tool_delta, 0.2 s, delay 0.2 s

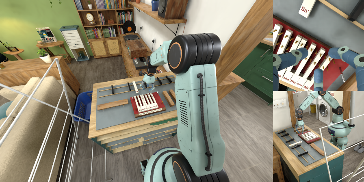R 91 571 534, -6 100 -1, 97 6 25, 41, tips 0 -29 147, 25 14 146, -25 14 147. Base. Head -14 49. Camera 687, 0 75 66, 100 0 0

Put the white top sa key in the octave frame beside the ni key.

R584452506494499500500t500500500i500500500m500500500
